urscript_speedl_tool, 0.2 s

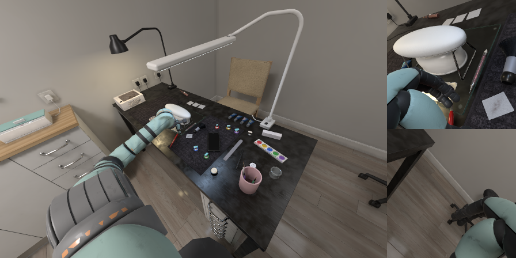R 424 449 3, 0 100 0, 71 0 70, 81, tips 13 -10 103, 18 89 104, 3 90 105. L -143 515 565, 20 98 0, 19 -4 -98, 34, tips 13 -17 104, 20 -63 106, 5 -66 105. Base. Head 46 35. Camera 586, -8 66 74, 99 12 0

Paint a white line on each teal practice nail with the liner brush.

speedl(in_tool([0.000, 0.000, 0.000, 0.00, 0.00, 0.00]), a=5) # right
rq_move(0) # right
set_thumb([0.000, 0.000, 0.000]) # right
set_index([0.000, 0.000, 0.000]) # right
set_middle([0.000, 0.000, 0.000]) # right
speedl(in_tool([-0.035, -0.005, -0.002, 0.12, -0.12, -0.65]), a=5) # left
rq_move(187) # left
set_thumb([0.000, 0.002, 0.000]) # left
set_index([0.000, 0.010, 0.000]) # left
set_middle([0.000, 0.037, 0.001]) # left
set_base([0.000, 0.000, 0.00])
set_head([0.00, 0.00])
